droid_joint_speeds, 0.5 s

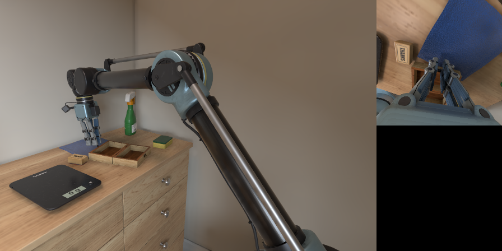R joints -33 45 96 -5 97 -31, 995 446 59, -7 -13 -99, 89 -45 0, 14. Camera 54 321 401, 92 -28 -28, -27 -96 6

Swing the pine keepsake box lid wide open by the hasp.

[-0.02, 0.08, -0.02, -0.03, 0.04, 0.01, 0.89]
